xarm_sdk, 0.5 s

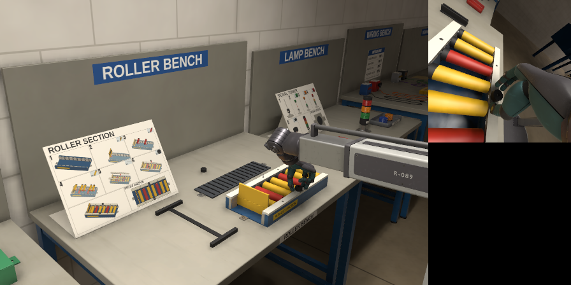R 643 -147 71, 0 -1 -100, -30 -95 0, 38, tips 15 21 122, 24 74 123, 6 74 123, -8 31 78, -18 32 70. Base. Camera -13 941 704, 66 -66 -35, -70 -71 1
arm.set_servo_cartesian([643.1, -147.1, 71.1, 179.8, -0.3, -17.6])
arm.set_gripper_position(344)
arm.move_thumb(14.7, 21.0, 121.7)
arm.move_index(24.1, 73.8, 122.8)
arm.move_middle(6.1, 73.5, 122.6)
arm.move_ring(-8.4, 31.2, 78.0)
arm.move_little(-18.4, 32.3, 70.0)
base.move(0.0, 0.0, 0.0)

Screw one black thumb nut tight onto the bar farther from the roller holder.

arm.set_servo_cartesian([643.1, -145.5, 71.2, 179.8, -0.2, 1.7])
arm.set_gripper_position(347)
arm.move_thumb(14.8, 21.2, 121.7)
arm.move_index(24.1, 74.1, 122.9)
arm.move_middle(6.1, 73.4, 122.6)
arm.move_ring(-8.4, 31.2, 77.9)
arm.move_little(-18.2, 32.5, 70.6)
base.move(-0.1, 0.1, 0.0)
